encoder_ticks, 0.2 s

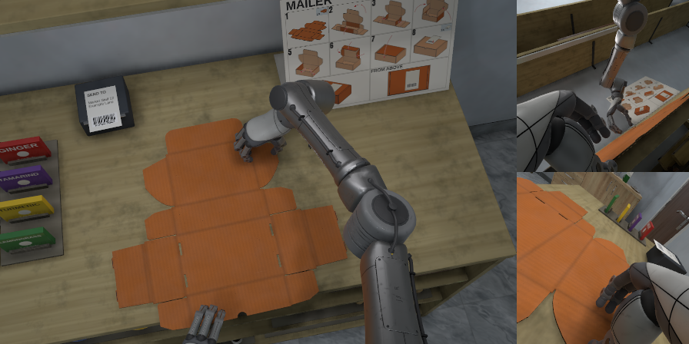R joints 64 30 -53 41 104 -70 -76, 764 -197 28, 1 1 -100, 6 100 1, 45, tips 14 20 134, 25 81 135, 6 82 135, -11 83 131. L joints 3 32 -72 104 -95 -47 113, 393 -18 19, 73 -37 -57, -51 26 -82, 32, tips 15 -29 133, 24 -77 135, 6 -79 135, -11 -79 131. Torso joints 755. Base. Camera 162 -68 1298, 40 -8 -91, -20 -98 0
2773,2387,1441,2516,3227,1253,1180,45,14,20,134,25,81,135,6,82,135,-11,83,131,2084,2410,1233,3236,969,1509,3329,32,15,-29,133,24,-77,135,6,-79,135,-11,-79,131,755,0,0,2048

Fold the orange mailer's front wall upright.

2781,2346,1451,2427,3220,1249,1124,45,13,20,134,25,81,135,6,82,135,-11,82,131,2106,2403,1243,3207,980,1522,3348,37,14,-22,134,24,-79,135,6,-79,136,-11,-79,131,755,0,0,2048
